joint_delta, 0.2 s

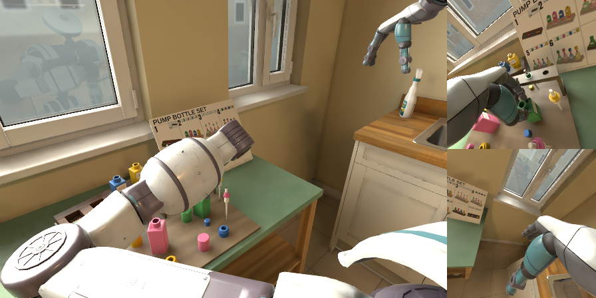R joints 128 53 -54 104 -105 105 -136, 706 -281 1320, 0 0 -100, 100 0 0, 119, tips 21 -14 152, 30 130 154, 6 130 155. L joints 99 56 -67 119 42 -111 100, 704 320 952, 2 4 -100, -62 -78 -4, 18, tips 22 -36 153, 34 -77 154, 9 -73 154. Torso joints 395. Base. Camera 36 400 1455, 86 -21 -46, -24 -97 -2

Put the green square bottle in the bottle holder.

L500500500500500500500482t501485497i499506499m500504498 B500500500
